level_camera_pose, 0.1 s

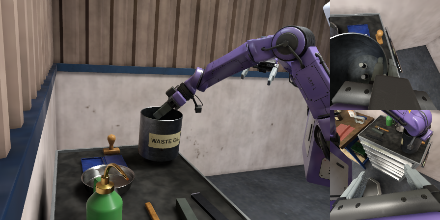R 370 88 1059, -45 66 -59, -85 -12 52, 94. L -12 245 983, -72 70 6, 5 -4 100, 14. Camera 405, 1 22 97, 100 -6 0
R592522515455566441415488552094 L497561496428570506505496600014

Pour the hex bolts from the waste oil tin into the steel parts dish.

R593522515 L497561496428570506505497600000
